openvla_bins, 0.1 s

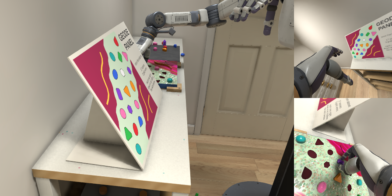R -29 -124 1049, -7 89 45, -61 32 -73, 8, tips 16 32 124, 16 65 125, 7 45 63, -11 43 56, -22 42 50. L 248 -176 566, -34 89 30, 86 16 49, 96, tips 15 12 123, 21 -106 124, 4 -106 125, -13 -107 122, -28 -104 102. Base. Camera 1257, 2 -89 -45

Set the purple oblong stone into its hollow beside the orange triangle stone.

128 122 126 128 128 128 29 128 127 128 128 128 128 128 128 130 128 127 130 128 128 130 128 128 128 128 128 128 255 128 128 128 128 128 128 128 128 128 128 128 128 128 128 128 128 128 128
